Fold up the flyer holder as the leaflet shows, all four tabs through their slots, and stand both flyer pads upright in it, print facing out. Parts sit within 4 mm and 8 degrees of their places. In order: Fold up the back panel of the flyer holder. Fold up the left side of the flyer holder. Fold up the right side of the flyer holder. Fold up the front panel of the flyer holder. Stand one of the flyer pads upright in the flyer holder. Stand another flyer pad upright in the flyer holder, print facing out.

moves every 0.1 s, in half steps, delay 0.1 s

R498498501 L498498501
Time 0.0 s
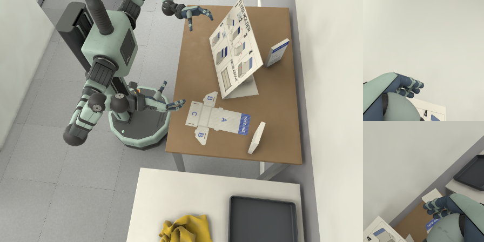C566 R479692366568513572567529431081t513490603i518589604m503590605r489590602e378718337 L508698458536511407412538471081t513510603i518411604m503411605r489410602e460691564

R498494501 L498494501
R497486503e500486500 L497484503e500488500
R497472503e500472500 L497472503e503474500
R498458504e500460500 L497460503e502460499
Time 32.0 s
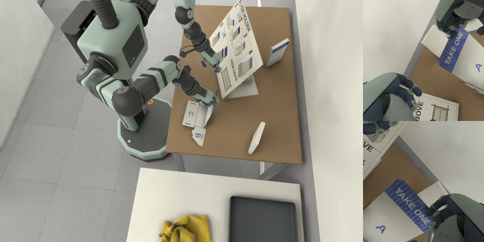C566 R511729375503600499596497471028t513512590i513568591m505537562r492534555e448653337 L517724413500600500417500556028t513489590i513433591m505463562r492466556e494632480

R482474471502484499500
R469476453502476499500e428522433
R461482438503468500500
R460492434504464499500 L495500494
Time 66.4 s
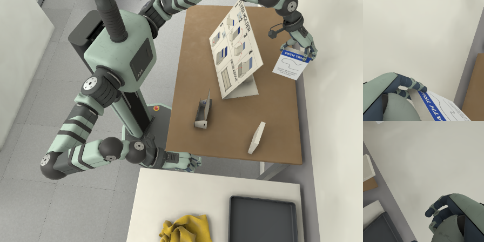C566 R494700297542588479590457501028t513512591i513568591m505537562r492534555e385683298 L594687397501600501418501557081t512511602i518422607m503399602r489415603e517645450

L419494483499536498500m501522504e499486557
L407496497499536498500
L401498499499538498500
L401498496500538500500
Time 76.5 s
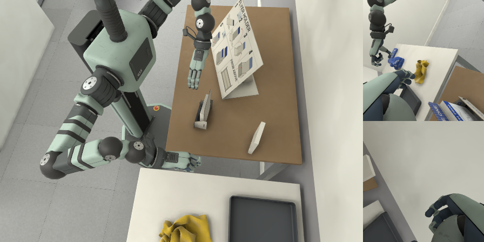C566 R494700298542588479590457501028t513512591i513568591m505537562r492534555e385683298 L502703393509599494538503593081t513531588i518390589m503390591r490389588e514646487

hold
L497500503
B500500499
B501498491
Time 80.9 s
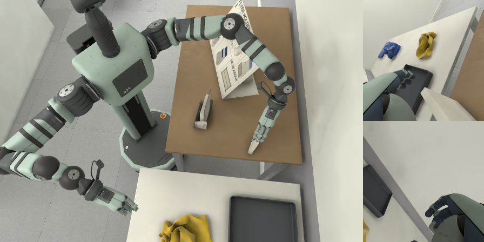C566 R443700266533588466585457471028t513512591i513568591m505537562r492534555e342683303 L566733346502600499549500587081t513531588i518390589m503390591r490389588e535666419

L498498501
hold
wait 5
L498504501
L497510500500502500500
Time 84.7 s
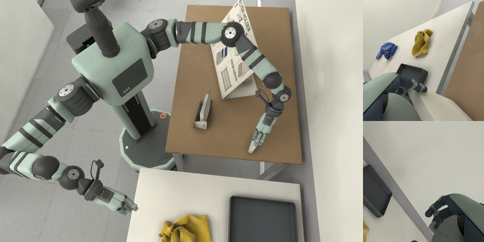C566 R443700266533588466585457471028t513512591i513568591m505537562r492534555e342683303 L566744344501600498551501586081t513513601i518423607m503400602r489407600e536673415

Li499499500r501503501
Lt497486503i499498500m502519505
hold
L498498501m502521505r502502501
L498492501m501523504r502511503
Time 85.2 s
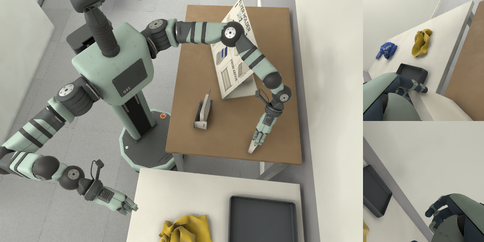C566 R443700266533588466585457471028t513512591i513568591m505537562r492534555e342683303 L566744344502600498551500586081t513512602i518423608m503399602r489409600e536673415

L497480503m501522504r501510503
L495468504500504500500m501520504r501507502
L491464505500512500500r501501500
L487468506500522500500
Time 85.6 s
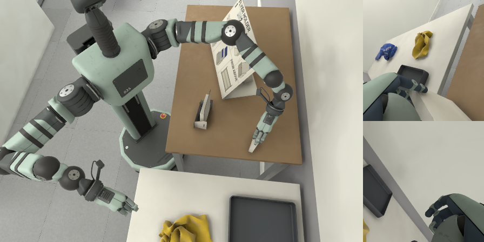C566 R444700266533588466585457471028t513512591i513568591m505537562r492534555e342683303 L566740345502600499553500585081t513512602i518423608m503399602r489417603e535671416

L483480507500530500500
L481492509500534500500
L480498507500536500500
L478498509500538500500
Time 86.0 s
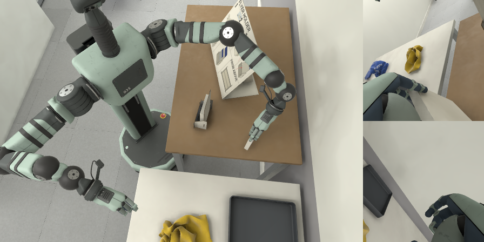C566 R443700266533588466585457471028t513512591i513568591m505537562r492534555e342683303 L562737346501600499571500571081t513512602i518423608m503399602r489417603e534668412

L478498511500538500500
L478498511500538500500
L480498510500538500500
L480498510500538500500
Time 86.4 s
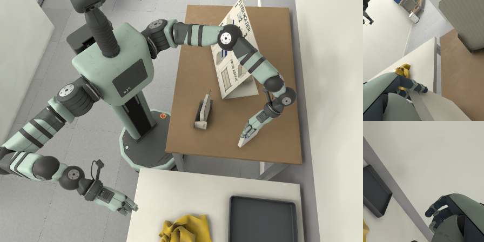C566 R443700266533588466585457471028t513512591i513568591m505537562r492534555e342683303 L558737347501600498588500548081t513512602i518423608m503399602r489417603e532668407

L480498510500538500500t497487502i498500500m503521504e487508464
L478498509500538500500
L477498507500538500500
L480498510500538500500
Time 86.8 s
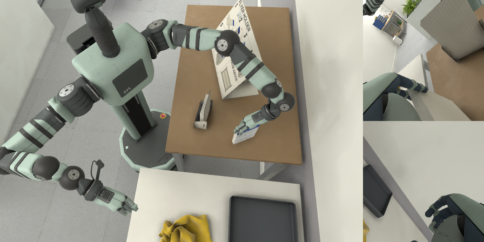C566 R443700266533588466585457470028t513512591i513568591m505537562r492534555e342683303 L554737349500600498598500521081t512511602i518423608m503399602r490416602e529668401

L479498513500536500500
L478498511500536500500
L480498510500536500500
L482498510500532500500
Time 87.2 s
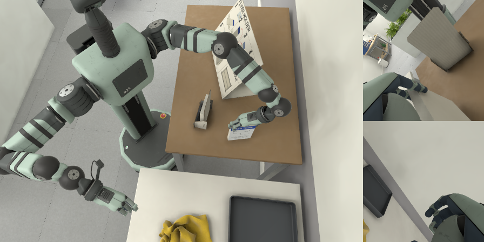C566 R443700266533588466585457471028t513512591i513568591m505537562r492534555e342683303 L550737350500600498600500493081t512511602i518423608m503399602r490416602e526666397

L485496508500524500500
L491498505500516500500t499489502r500501500
L494498505
hold
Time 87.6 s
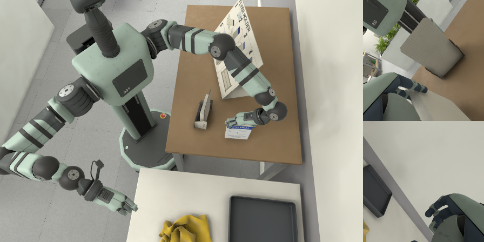C566 R443700266533588466585457471028t513512591i513568591m505537562r492534555e342683303 L547737351500600498597500477081t512511602i518423608m503399602r489417602e524665395

Lm502523505
hold
L500498503
L500504503
L498512504498502501500
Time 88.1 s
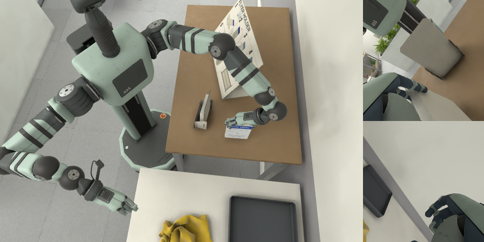C566 R443700266533588466585457471028t513512591i513568591m505537562r492534555e342683303 L547737351499600498597500478081t512511602i518423608m503399602r489417602e524665395

L498520504500502503500
L498522504501502502500
L497520503
L498514501
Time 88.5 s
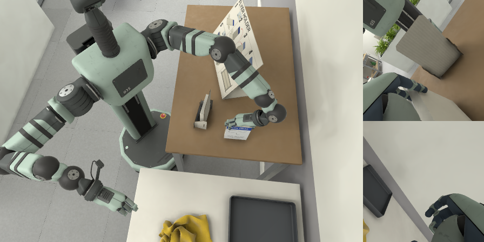C566 R443700266533588466585457471028t513512591i513568591m505537562r492534555e342683303 L547742352498600499597502476081t512511602i518423608m503399602r489417602e524668394

L500508503
L498504504
hold
Lt499489502m502524505
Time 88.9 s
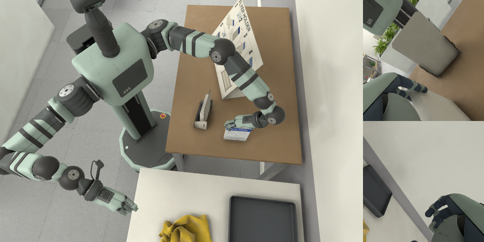C566 R443700266533588466585457471028t513512591i513568591m505537562r492534555e342683303 L547744351498600499597501476081t512511602i518423608m503399602r489417602e525670393

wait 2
L498502504t499495501i499500500m501512503
Lt499500500i500499500m501500500
Lm500499500r500499500
Lt500501500m500499500
Lt500501499i500498499m500500499r500498500
Lt500501499r500498500
Lt500504497i500492497m501497496r500493500
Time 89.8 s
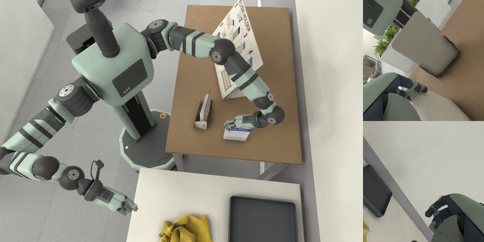C566 R443700266533588466585457471028t513512591i513568591m505537562r492534555e342683303 L547744351498600499597502476081t512514601i519422607m503397601r489416602e525670393

L500500503t501510494i499479491m501497495r501485495
Lt500513493i499473485m500496494r501480490
Lt500513491i498469477m500495493r502478485
Li499476476m500494494r502479482
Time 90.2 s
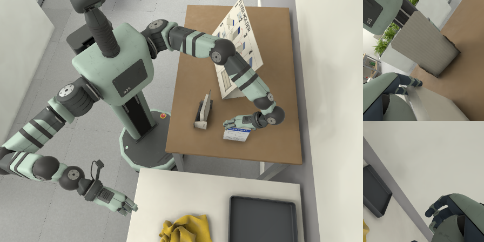C566 R443700266533588466585457471028t513512591i513568591m505537562r492534555e342683303 L547745351498600499597501476081t513525595i518402600m503394596r489399597e525670393

Li500488488m500496496r501489489
Lt500502498i501499501r499499498
Li501504507r499504503
Lr499504504
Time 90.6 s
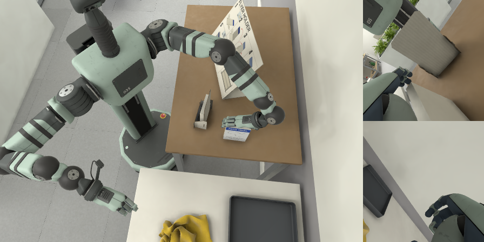C566 R443700266533588466585457471028t513512591i513568591m505537562r492534555e342683303 L547744351498600499597501476081t512531590i518387585m503389591r490386585e525670393

hold
Li500501501
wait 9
L498496504
L498492504
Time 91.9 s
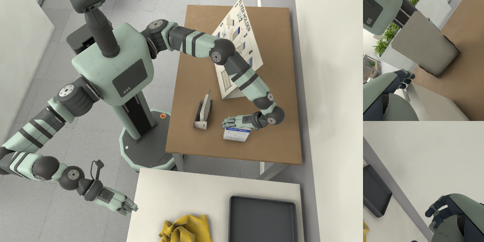C566 R443700266533588466585457471028t513512591i513568591m505537562r492534555e342683303 L547744351498600499597501476081t512532589i518389589m503389591r489389588e525670393

L495484504
L493472504
L494458505
L497444505
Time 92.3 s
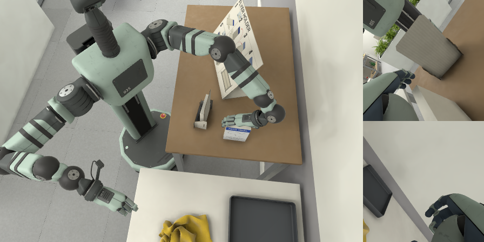C566 R443700266533588466585457471028t513512591i513568591m505537562r492534555e342683303 L546740351498600499597501476081t512532589i518390589m503389591r489389588e524667394

L500432503
L503424503
L504432502
L503452503
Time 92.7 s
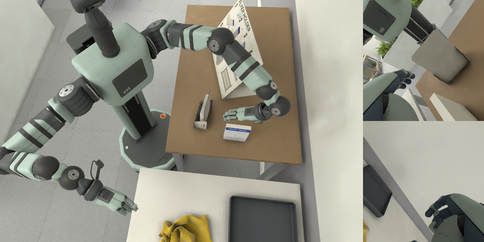C566 R443700266533588466585457471028t513512591i513568591m505537562r492534555e342683303 L547725352499600499597501476081t512532589i518390589m503389591r489389588e523660396

L501472502
hold
hold
hold
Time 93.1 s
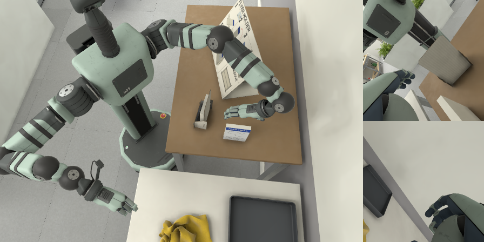C566 R443700266533588466585457471028t513512591i513568591m505537562r492534555e342683303 L547720351498600499597501476081t512532589i518390589m503389591r489389588e522658396

hold
hold
L500500506
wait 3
B497498500
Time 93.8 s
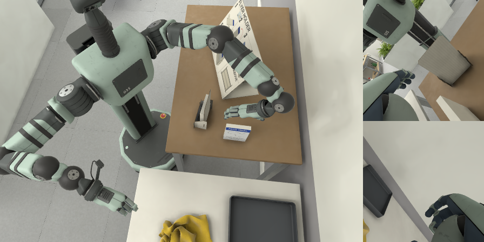C566 R443700266533588466585457471028t513512591i513568591m505537562r492534555e342683303 L547721351498600499597501476081t512532589i518390589m503389591r489389588e522658397

B490491500
B479482499
B468473499
B460467499
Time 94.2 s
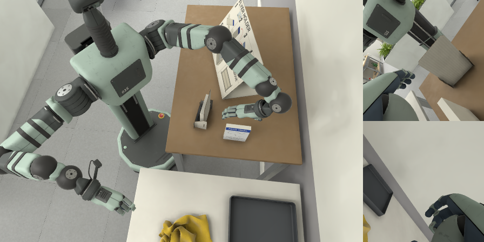C566 R440700266532589466586458471028t513512591i513568591m505537562r492534555e336683304 L543722352498600499597502476081t512532589i518390589m503389591r489389588e516657397

B456463498
B453461498
B455462499
B460466499
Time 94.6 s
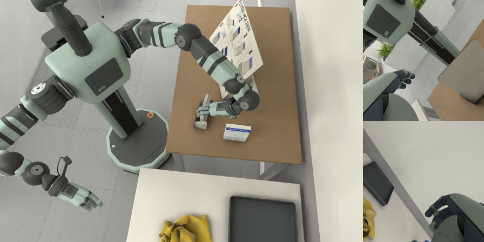C566 R412699270533588466585457470028t513512591i513568591m505537562r492534555e311683307 L517720355499600499597501476081t512532589i518390589m503389591r489389588e492657400

B468473499
B477481499
B488490499
hold
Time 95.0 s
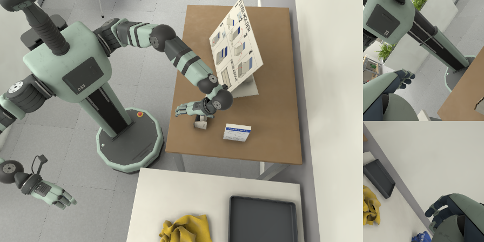C566 R393700271533588466585457470028t513512591i513568591m505537562r492534555e293683309 L497720356499600499597501475081t512532589i518390589m503389591r489389588e474658401

hold
hold
hold
hold
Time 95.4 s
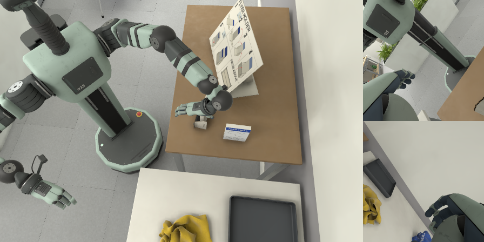C566 R394700271532589466585458470028t513512591i513568591m505537562r492534555e292683310 L499721356498600499597502475081t512532589i518390589m503389591r489389588e473658401

hold
hold
hold
hold
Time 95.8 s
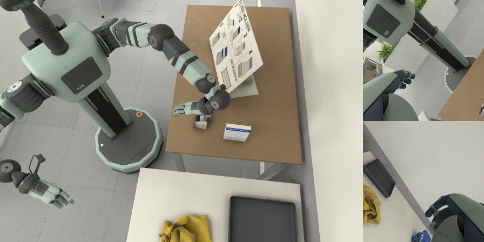C566 R392700272533588466585457470028t513512591i513568591m505537562r492534555e291683310 L497720356499600499597501475081t512532589i518390589m503389591r489389588e473658402

hold
L500498503500496500500
L503498503500488500500
L508500503500478500500
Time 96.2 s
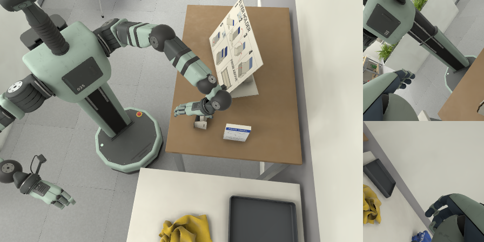C566 R393700272532588466585457470028t513512591i513568591m505537562r492534555e291683310 L498721356498600499597501476081t512532589i518390589m503389591r489389588e473658402

L515502502500472500500
L518502503500468500500
L517502501500464500500
L517500501500462500500
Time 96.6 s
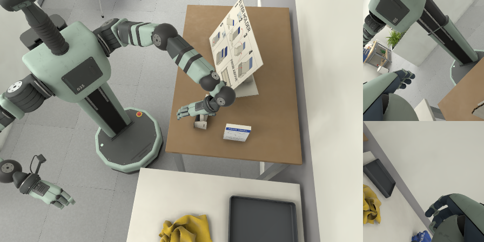C566 R393700272532588466585457470028t513512591i513568591m505537562r492534555e291683310 L501721356499600499600501496081t512532589i518390589m503389591r489389588e475659404

L517500501500462500500
L517500501500464500500
L518502500500464500500
L518502500500464500500
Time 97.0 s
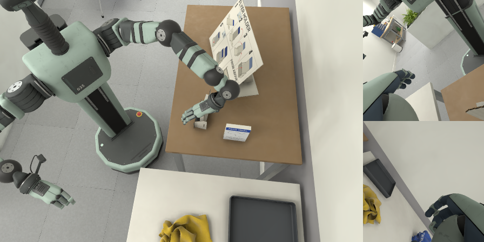C566 R393700272532588466585457470028t513512591i513568591m505537562r492534555e291683310 L504721355499600499597501524081t512532589i518390589m503389591r489389588e478660409

L517502501500462500500
L517500501500462500500
L517500501500462500500
L517500501502464499500
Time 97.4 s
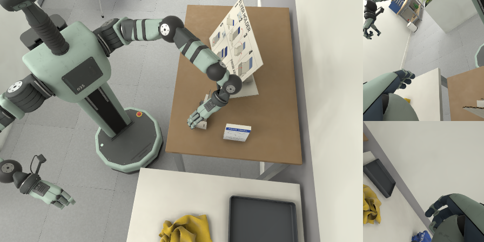C566 R393700272532588466585457470028t513512591i513568591m505537562r492534555e291683310 L509722355499600500587501550081t512532589i518390589m503389591r489389588e481660414

L518500500502464499500
L518502500500464500500
L518502500500462500500
L517500501500462500500
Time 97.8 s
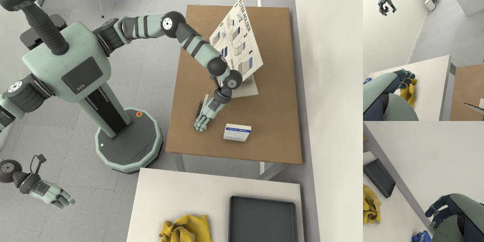C566 R393700272532588466585457470028t513512591i513568591m505537562r492534555e291683310 L513722354499600500570500571081t512532589i518390589m503389591r489389588e482660420

L517500501500464500500
L517500501500464500500e509512516
L517500498500464497500
L518502500502464499500
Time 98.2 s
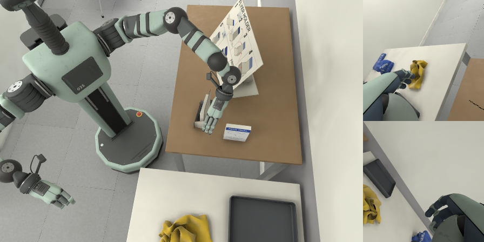C566 R393700272532588466585457470028t513512591i513568591m505537562r492534555e291683310 L517723353499600500547500588081t512532589i518390589m503389591r489389588e484661425

L518502500500464500500
L516502500500462500500
L517502501500462497500
L516500500500464497500
